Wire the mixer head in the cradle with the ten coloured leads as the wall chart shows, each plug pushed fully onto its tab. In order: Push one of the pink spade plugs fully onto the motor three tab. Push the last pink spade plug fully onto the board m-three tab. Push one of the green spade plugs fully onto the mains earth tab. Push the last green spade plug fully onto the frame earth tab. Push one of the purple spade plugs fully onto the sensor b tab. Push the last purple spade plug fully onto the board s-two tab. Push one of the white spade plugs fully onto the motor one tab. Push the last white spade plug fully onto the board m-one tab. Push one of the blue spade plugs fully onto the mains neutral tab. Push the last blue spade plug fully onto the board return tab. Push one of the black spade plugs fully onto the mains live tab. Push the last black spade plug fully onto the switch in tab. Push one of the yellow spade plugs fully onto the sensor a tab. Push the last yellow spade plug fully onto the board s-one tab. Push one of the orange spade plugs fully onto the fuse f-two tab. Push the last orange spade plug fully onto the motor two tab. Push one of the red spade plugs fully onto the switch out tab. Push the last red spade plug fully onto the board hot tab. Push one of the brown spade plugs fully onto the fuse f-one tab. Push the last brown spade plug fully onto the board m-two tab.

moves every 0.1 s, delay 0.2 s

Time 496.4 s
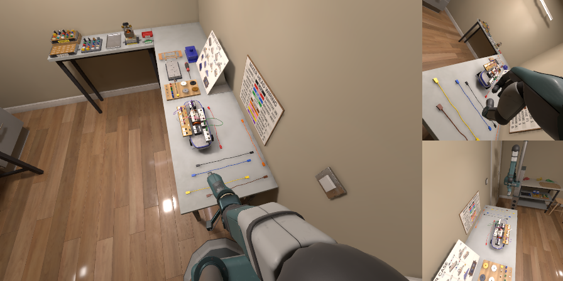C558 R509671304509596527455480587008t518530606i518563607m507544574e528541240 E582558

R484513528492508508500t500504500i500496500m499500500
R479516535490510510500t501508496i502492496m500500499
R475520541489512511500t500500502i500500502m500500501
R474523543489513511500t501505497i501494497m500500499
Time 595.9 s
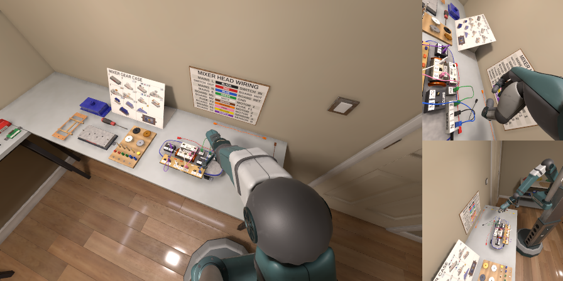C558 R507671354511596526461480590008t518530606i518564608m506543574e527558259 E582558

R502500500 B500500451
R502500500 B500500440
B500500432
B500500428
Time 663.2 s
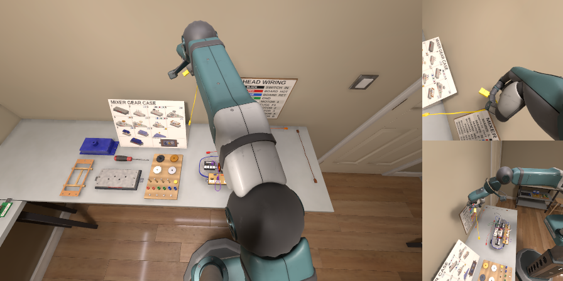C558 R485594383509596527454480587000t518541607i519553609m507545563e521562261 E582558

hold
hold
hold
hold
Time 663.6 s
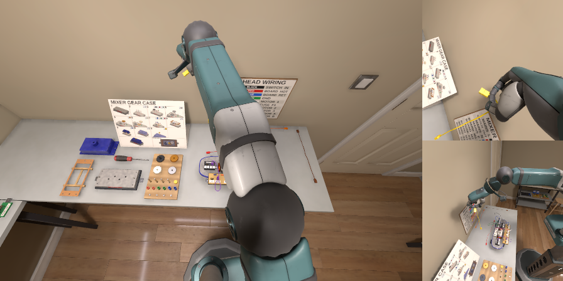C558 R485594383509596527454480587000t518541607i519553609m507545563e521562261 E582558

hold
hold
hold
hold
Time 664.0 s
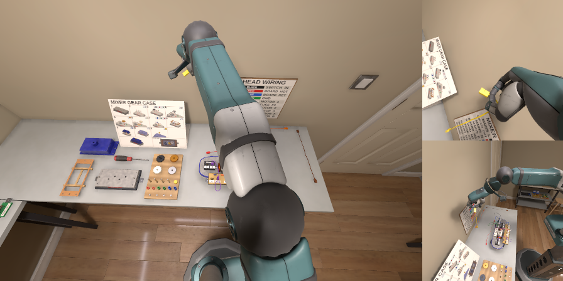C558 R485594383509596527454480587000t518541607i519553609m507545563e521562261 E582558

hold
hold
hold
hold
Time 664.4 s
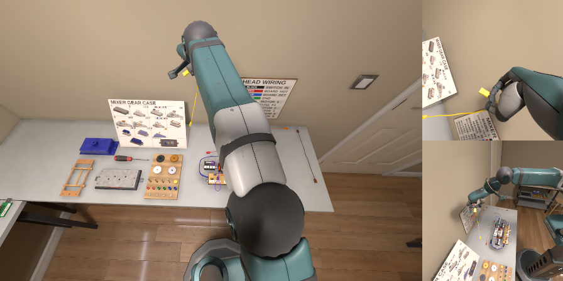C558 R485594383509596527454480587000t518541607i519553609m507545563e521562261 E582558

R500509502
R499520505
R498533509
R497542512
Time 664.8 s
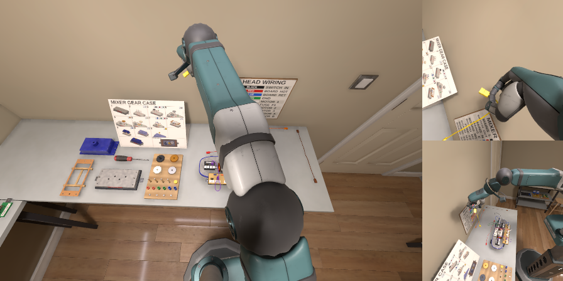C558 R485597384509596527454480587000t518541607i519553609m507545563e521562261 E582558

R497550513
R496552513
R496554514
R496553514
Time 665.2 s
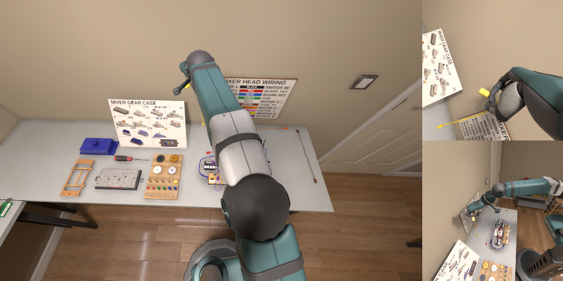C558 R484615389509596527454480587000t518541607i519553609m507545563e520568265 E582558

R497551513
R497547512
R498540510
R498534509
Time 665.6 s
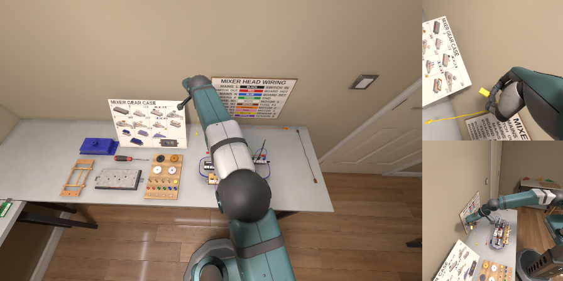C558 R482640395509596527454480587000t518541607i519553609m507545563e518584273 E582558

R498526507
R498520505
R499513502
R500509500
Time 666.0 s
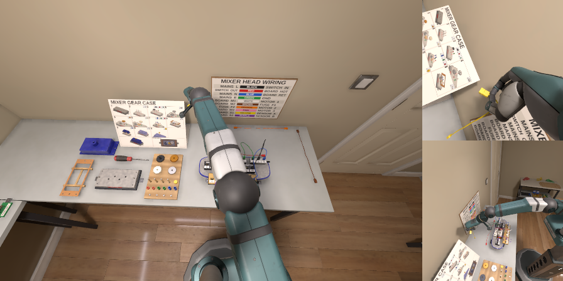C558 R482651398509596527454480587000t518541607i519553609m507545563e517594276 E582558

R500507499
R500507500
R500507500
R500507500
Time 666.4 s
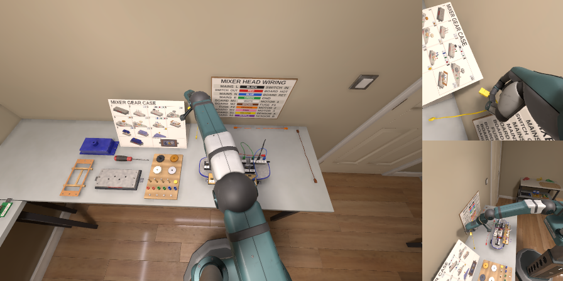C558 R481656398509596527454480587000t518541607i519553609m507545563e517597276 E582558

R500507499
R501507499
R507509500500501500500
R515511500500502500500
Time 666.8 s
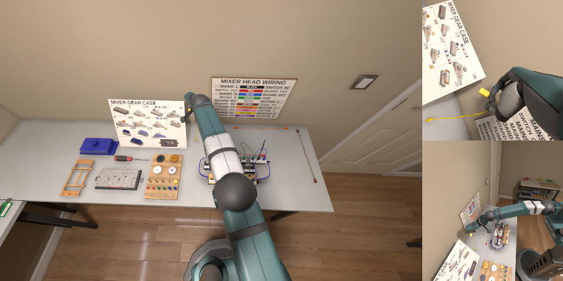C558 R481659398509596527454480587000t518541607i519553609m507545563e517599277 E582558

R525516500500503500500
R532520500500504500500
R538525499500505500500
R539526496501504499500
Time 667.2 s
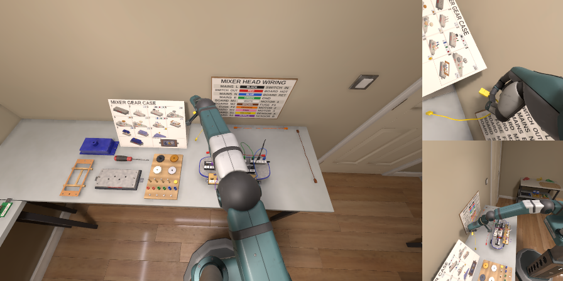C558 R489665399510596527457480588000t518541607i519553609m507545563e519598277 E582558

R538525487503501497500
R534523476505498494500
R527519464506495491500
R520515457507492488500t502515490i503485489
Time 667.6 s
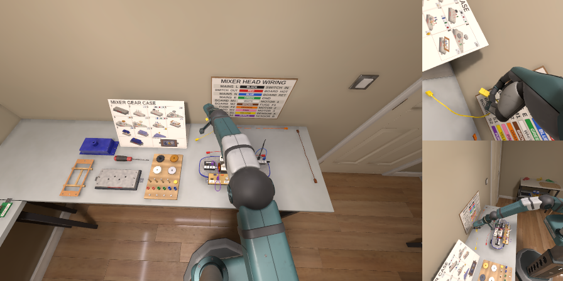C558 R505676395514595529460478589000t518541607i519553609m507545563e525594277 E582558

R514514452508490486500t503518488i504483487
R508513450510488485500t503520485i504481484
R499513451511486482500t504523483i505479482
R491513454512483480500t504525480i506477479
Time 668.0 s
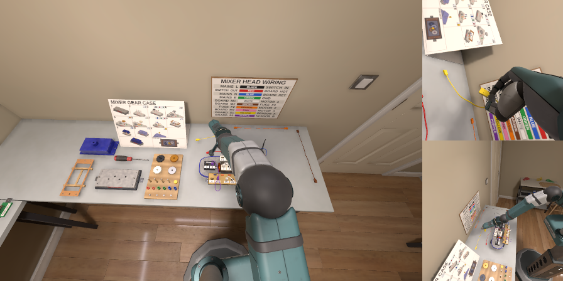C558 R513682375527585546443476579000t518541607i519552609m507545563e528577272 E582558

R483512459514482479500t505526478i506475477
R478512464514483479500
R477511469513484481500
R479510474512487483500
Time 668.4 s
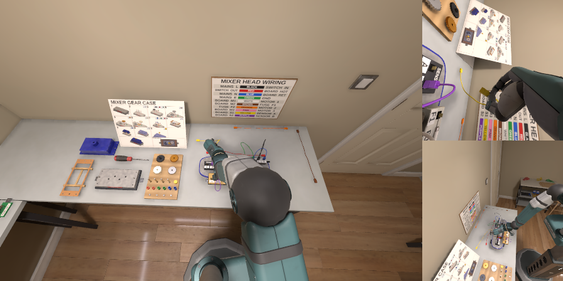C558 R509686359535567566422482560000t518542607i519552609m507545563e524574270 E582558

R482509479511489486500t504525480i506476479
R486510482509492489500t504522483i505479482m500501498
R491510487506495493500t503519487i504482486
R495509492503497496500t502515490i503485489
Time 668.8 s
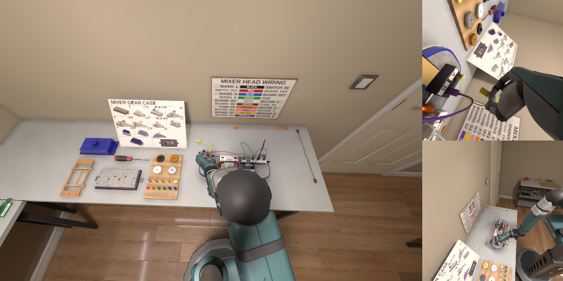C558 R500690349534544583409494541000t518542607i519552609m507545563e517580271 E582558

R498505496t502514491i503486490
Rm500500501
hold
hold
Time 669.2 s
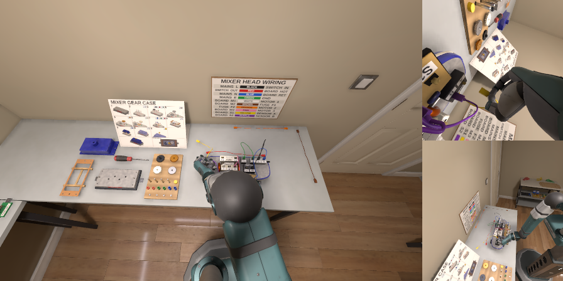C558 R498692346533540585408496538000t518541607i519553609m507546561e515583271 E582558

hold
hold
hold
hold
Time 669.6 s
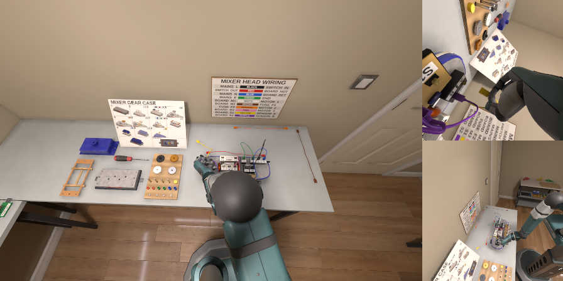C558 R498692346533540585408496538000t518541607i519553609m507546562e515583271 E582558

hold
hold
hold
hold
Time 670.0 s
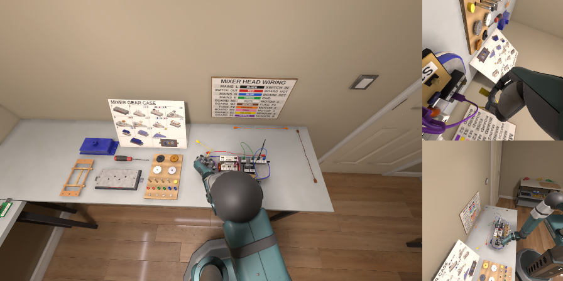C558 R498692346533540585408496538000t518541607i519553609m507546562e515583271 E582558

hold
hold
hold
hold
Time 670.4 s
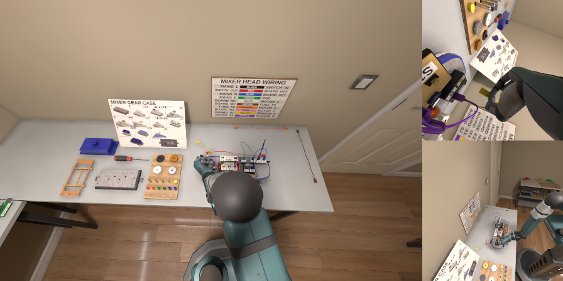C558 R498692346533540585408496538000t518541607i519553609m507546562e515583271 E582558

hold
hold
hold
hold
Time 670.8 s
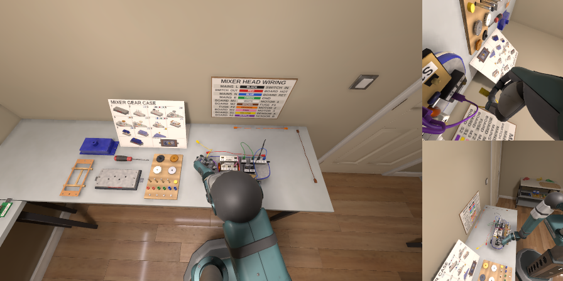C558 R498692346533540585408496538000t518541607i519553609m507546562e515583271 E582558

hold
R499504499503499497500
R499508497506497494500
R499512497507497494500
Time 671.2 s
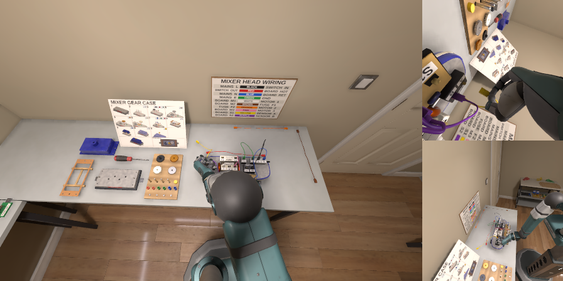C558 R498692347533540586407496538000t518541607i519553609m507546562e515583271 E582558

R499515497506498495500
R500514498
R500511499
R500508500
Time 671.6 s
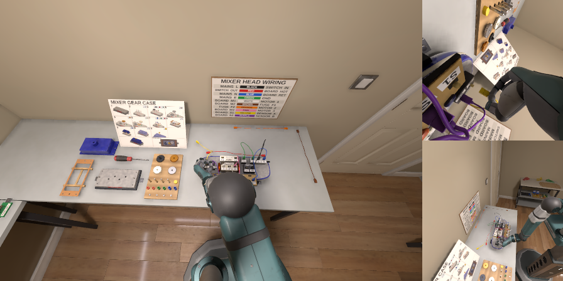C558 R498697346533529590406501534000t518541607i519553609m507546562e514590274 E582558

R499507500
R499506500
R500505499
R500504499500500499500t502515490i503485489m500499501
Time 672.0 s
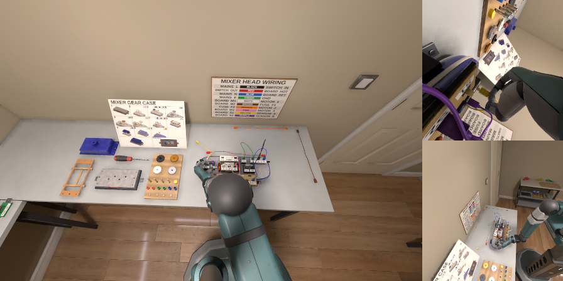C558 R498701346533529590406501534000t518541607i519553609m507546562e513594275 E582558

R500504499t503518487i504482486
Rt503520485i504480484
Rt504523483i505478482
Rt504525480i506476479
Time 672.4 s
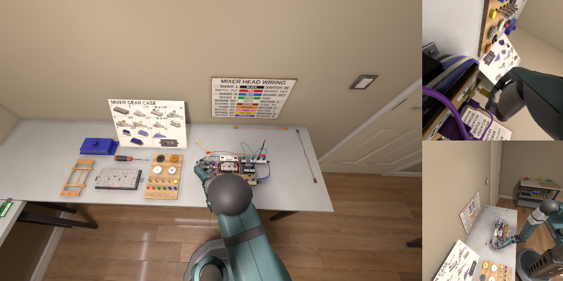C558 R498701346533528590406501534000t518541607i519553609m507545563e513595275 E582558

Rt505527478i506475477
hold
R501500499
R501496499
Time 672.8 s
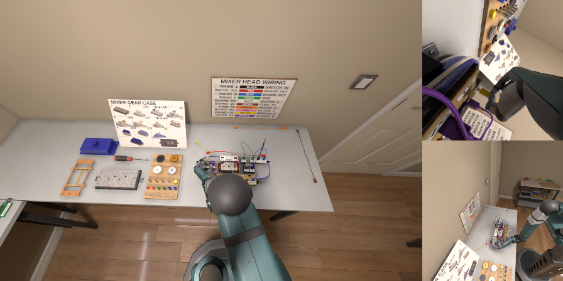C558 R498701346533528590406501534000t518542607i519553609m507545563e513595275 E582558

R501495499t505525479i506476478
R501497498t504522483i505478482m500501498
Rt503519486i504481485
Rt502515490i503485489
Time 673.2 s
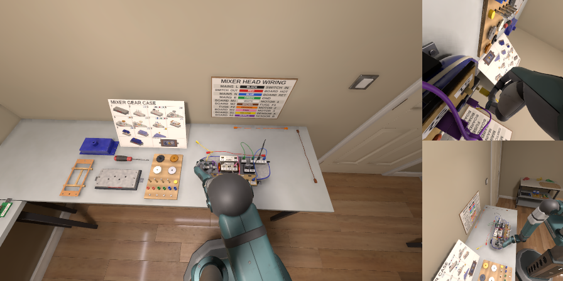C558 R498700345533529590406501534000t518542607i519552609m507545563e513593274 E582558

R500502500t502514491i503486490
R500505499m500500501
R500506499
R500505500
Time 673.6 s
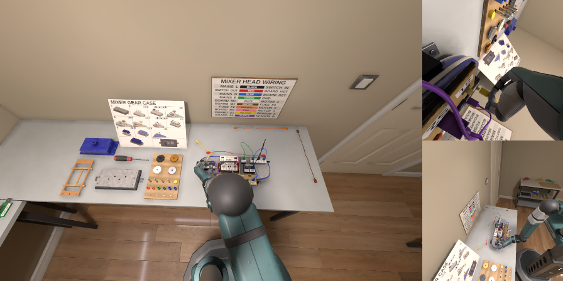C558 R498700345533529590406501534000t518541607i519553609m507546561e513593275 E582558

Rt502515490i503484489
R501504499t503518487i504482486
Rt504520485i505480484
Rt504523482i505478481
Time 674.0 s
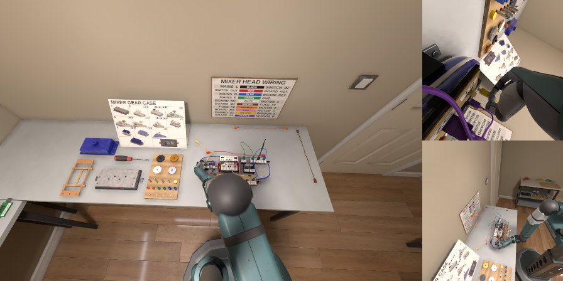C558 R498701345533528590406501534000t518541607i519553609m507546562e513595275 E582558

Rt505525480i506476479
R500503500t505527477i507475476
R500504500
R500505501
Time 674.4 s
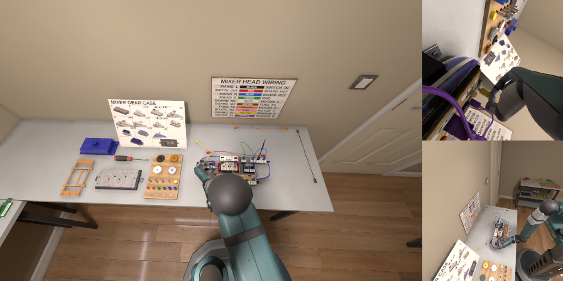C558 R498701345533528590406501534000t518542607i519552609m507546562e513595275 E582558

R500507501
R501510501
R501511501
R501512501
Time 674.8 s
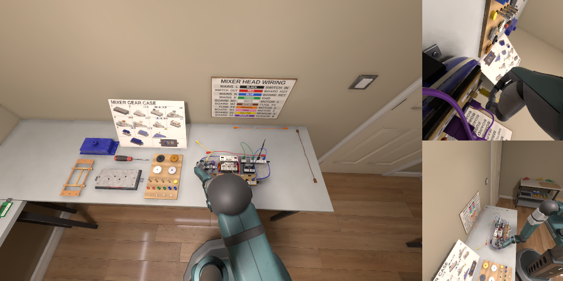C558 R498702346533528590406501534000t518542607i519553609m507546562e513596276 E582558

R501513501
hold
R500510500
hold
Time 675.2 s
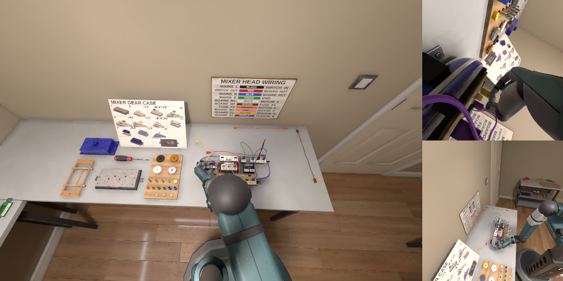C558 R498703346533528590406501534000t518542607i519553609m507546562e513597276 E582558

hold
R501512500
R501514500
R501515500i507475477
R501514500
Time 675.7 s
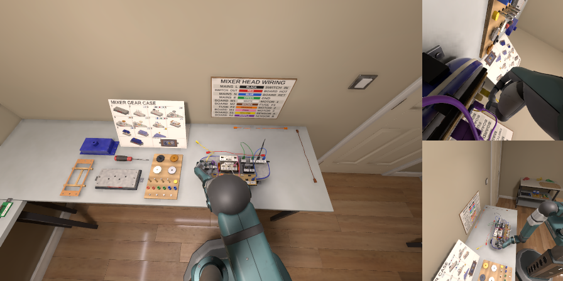C558 R498703347533528590406500534000t517542607i519553609m507546562e513598277 E582558

R501510500
R501505500
R501501500
R501498500
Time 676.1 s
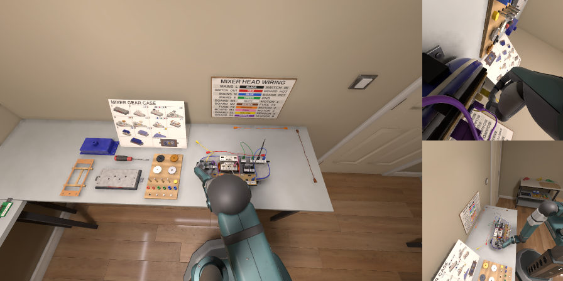C558 R498703346533529590406501534000t517542607i519553609m507546562e513597276 E582558

R500497500
hold
R500500500t505524480i506476479
R500501500t505526477i507475477
